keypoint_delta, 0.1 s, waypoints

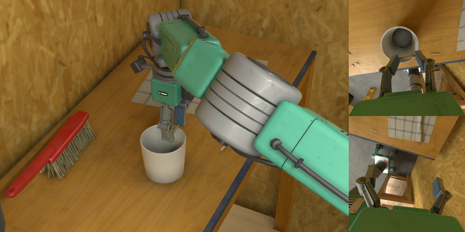R 230 508 1111, 0 100 0, 40 0 92, 116. L -20 733 870, 0 100 0, 43 0 90, 40. Camera 844, -2 63 78, 100 3 0

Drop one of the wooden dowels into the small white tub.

R501500500 L478511497499501495500501504
